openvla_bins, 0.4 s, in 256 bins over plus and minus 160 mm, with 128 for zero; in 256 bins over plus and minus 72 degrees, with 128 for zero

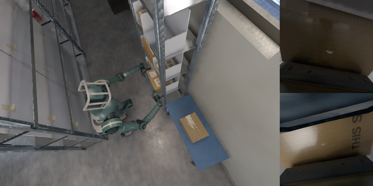R 135 -56 1535, -38 -82 42, 20 37 91, 80. L 91 -158 1586, 33 85 -41, -19 -37 -91, 78. Base. Camera 1619, -19 -37 -91

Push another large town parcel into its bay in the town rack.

129 122 127 132 137 150 187 133 129 124 124 119 107 181 128 128 128
